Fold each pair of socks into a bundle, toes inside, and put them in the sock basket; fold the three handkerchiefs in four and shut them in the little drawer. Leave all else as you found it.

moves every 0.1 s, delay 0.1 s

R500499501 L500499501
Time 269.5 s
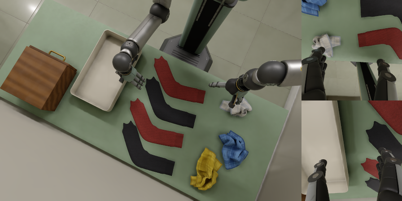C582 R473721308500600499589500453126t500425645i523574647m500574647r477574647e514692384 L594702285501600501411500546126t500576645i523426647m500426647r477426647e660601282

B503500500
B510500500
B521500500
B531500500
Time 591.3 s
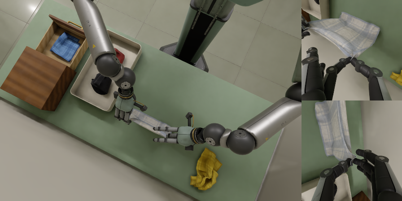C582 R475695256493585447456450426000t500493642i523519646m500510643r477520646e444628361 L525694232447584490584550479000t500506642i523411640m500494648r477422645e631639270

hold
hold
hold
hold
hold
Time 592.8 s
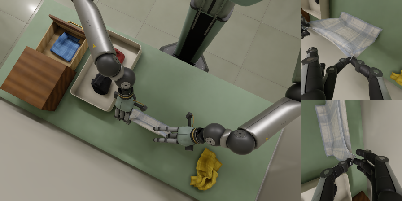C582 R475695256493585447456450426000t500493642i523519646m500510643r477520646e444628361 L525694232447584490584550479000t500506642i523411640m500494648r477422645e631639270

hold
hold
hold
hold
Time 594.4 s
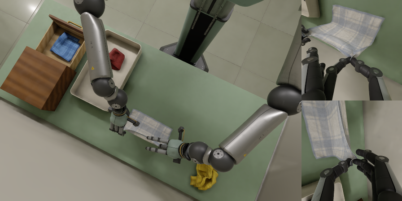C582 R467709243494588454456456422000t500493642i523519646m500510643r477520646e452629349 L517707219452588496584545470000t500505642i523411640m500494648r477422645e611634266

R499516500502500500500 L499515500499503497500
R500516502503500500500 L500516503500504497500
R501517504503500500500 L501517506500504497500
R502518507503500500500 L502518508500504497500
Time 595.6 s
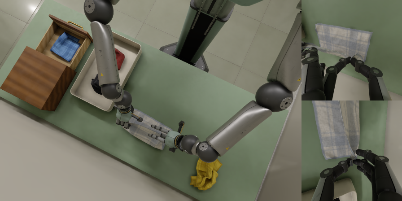C582 R470729253495594465455467417000t500493642i523519646m500510643r477520646e458635347 L521726230464593505582534455000t500505642i523411640m500494648r477422645e603637269

R508511514501500500500 L508512516
R506511514 L507511515
R506512514 L508512514
R506512512 L507513513
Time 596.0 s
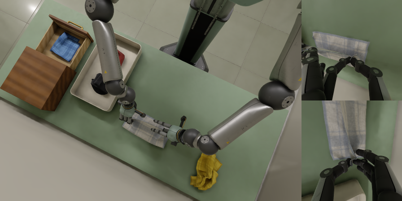C582 R473734258495594466455468417000t500493642i523519646m500510643r477520646e458638351 L525732236465593505582534454000t500505642i523411640m500494648r477422645e609641271

R506513511 L506515512
R505514510 L506515510
R504513509 L505515509
R504513508 L504514508
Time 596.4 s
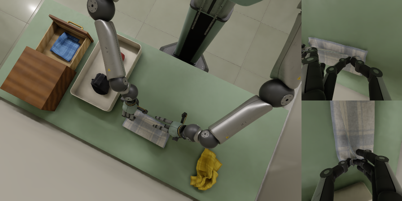C582 R476740263495594466455468417000t500493642i523519646m500510643r477520646e458642354 L527739241465593505582534454000t500505642i523411640m500494648r477422645e612645274

R503511506 L503511507
R502507504 L502508505
hold
R501500501 L501501501
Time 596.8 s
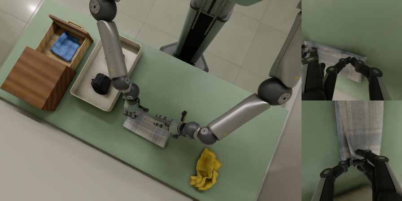C582 R477744265495594466455468417000t500493642i523519646m500510643r477520646e459644355 L528744243465593505582534454000t500505642i523411640m500494648r477422645e612647275

hold
hold
Rt500499500i500497500m500503502r500496500 Lm500542468
Rt500482503i500501500m500512504r500499500 Lt500486492i500498498m500534475r500496498
Rt500476503i500504500m500518504r500504500 Lt500501499i500494496m500511490r500487493
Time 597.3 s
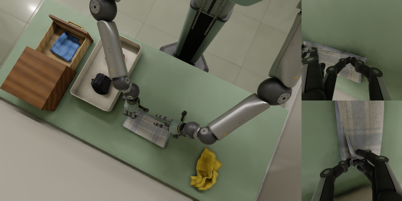C582 R477745264495594466455468417000t500493642i523519646m500510643r477520646e459644355 L528744243465593505582534454000t500505642i523411640m500494648r477422645e612647276

Rt500481502i500506500m500514502 Lt500515503i500488490m500489498r500478486
Rt500492500i500504500m500505500 Lt500518503i500488490m500485498
Rt500499500 Lt500519504m500484500r500488490
Lt500510502m500491501
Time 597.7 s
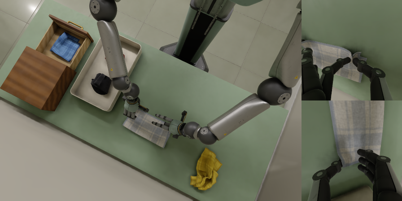C582 R477745264495594466455468417035t500473645i523523646m500525647r477523647e459644355 L528744243465593505582534454010t500514643i523402633m500487646r477403634e612647276

Rm500499500 Lt500504501r500497497
Lr500498498
Lt500499500m500501500
hold
L501498501r500498498
R501497502 L502497501
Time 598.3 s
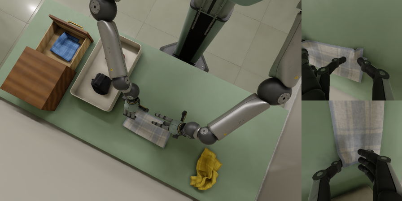C582 R477745264495594466455468417033t500474645i523524646m500524647r477524647e459644355 L528744243465593505582534454027t500523645i523398629m500478647r477402633e612647276

R501496502 L502496500
R501496502e499497497 L502496500r500498498
R500497502e499497496 L502496500
R500497501 L502497500r500497497
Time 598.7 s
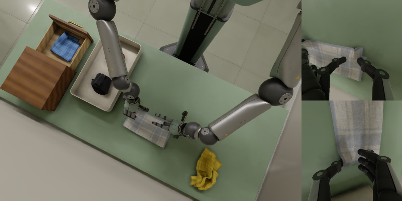C582 R477743265495594466455468417033t500474645i523524646m500524647r477524647e458643355 L529743243465593505582534454026t500523645i523398629m500479647r477404635e613647275

R501497501 L501497501
Lr500495496
hold
R500499501
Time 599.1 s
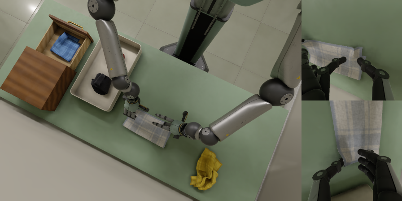C582 R477743265495594466455468417033t500474645i523524646m500524647r477524647e458643355 L529742242465593505582534454026t500523645i523398629m500479647r477404635e614647275

Rt500499500i500502500m500501500r500502500 L501499501t500498500m500501500r500495495
R502498505t500496500i500505500m500505500r500505500 L502494500t500497499m500503499
R504497510t500495500i500505500r500505500 L503487500t500493498i500502502m500511497r500499499
R505496513 L504481498t500499500i500499500m500502500r500496497
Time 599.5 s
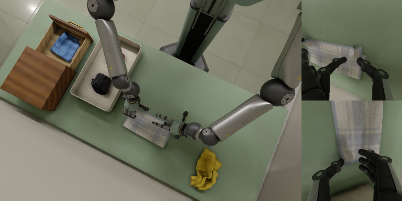C582 R477743266495594466455468417037t500472645i523526646m500527647r477526647e457643356 L529741242465593505582534454023t500521645i523398629m500480646r477401633e614647275

R506495514 L506478497t500495499i500501501m500506499r500497497
R505494510500498501500 L510480495499501499500t500502501i500499499m500496502r500496496
R504492505501495502500 L514485491497503498500m500497501r500498498
R503491502501494502500 L519489488496503498500i500499499
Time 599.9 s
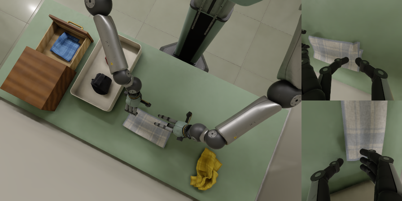C582 R480740271495594466457467416042t500469645i523529647m500529647r477529647e455643360 L533732240466594504582532453017t500518645i523398629m500484646r477398630e619644273

R503491501502493502500 L523490486496503498500t500501500
R504491501502493503500 L527491485496503498500
R505490500501494503500 L529492484496503499500
R505490500501494503500 L532493482496503498500
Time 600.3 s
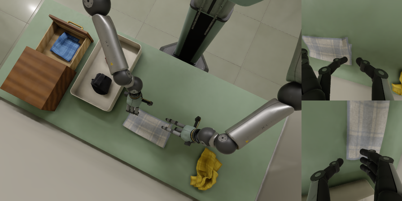C582 R481737271495595468467468411042t500469645i523529647m500529647r477529647e454641358 L543729233469595500580526447020t500520645i523397629m500482647r477397629e626641271

R505490500501493502500 L532494482496503498500
R505491499501493502500 L531495481496502498500
R504492498501494503500 L531495481496502498500
R505494498501494503500 L529496483496503498500
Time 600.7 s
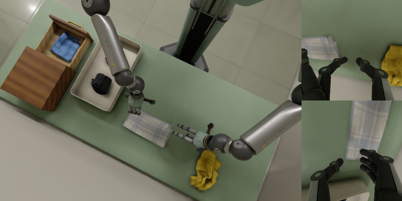C582 R483733270494595469478468408042t500469645i523529647m500529647r477529647e454639357 L557726224471596496579521442020t500520645i523397629m500482647r477397629e635638269

R506495499501493503500 L527497484495503498500
R506496498501492503500e503494489 L524498486496503498500e510491498
R505497498502490503500 L522499488497502498500
R504499497503488504500 L519499489498502499500
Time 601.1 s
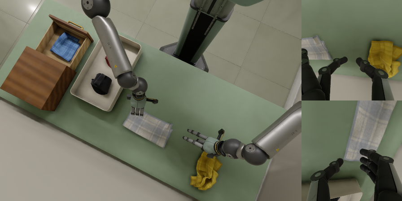C582 R485731269493595470490469405042t500469645i523529647m500529647r477529647e454637353 L568726217473596491577515438020t500520645i523397629m500482647r477397629e641634269

R505500497503486504500 L518500490498502499500
R506499495502485504500 L518500489498501498500
R505499494502485504500 L517501490499501498500
R505499493502484504500 L517501490499502498500
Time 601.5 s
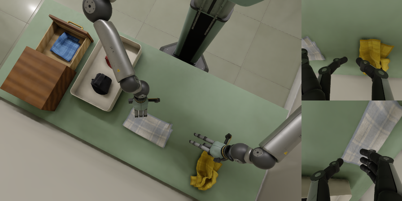C582 R488731267493596472512473404042t500469645i523529647m500529647r477529647e457635348 L576726212475596489575512435020t500520645i523397629m500482647r477397629e644632269

R505500493503484505500 L517501490
R506500491503485505500 L516501490499501499500
R506500490502485504500 L515502491498502498500
R505501489502485504500 L515502492
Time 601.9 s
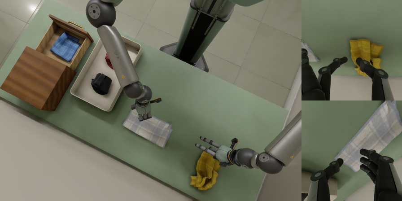C582 R490732262493597475536479409042t500469645i523529647m500529647r477529647e461633342 L584727206477597489574510433020t500520645i523397629m500482647r477397629e645631268

R505501489503485504500 L514503492499501498500
R506502489503485504500 L513504493499502498500
R506502487502485505500 L512504493499502499500
R507503486502485505500e524493479 L512504493498502499500
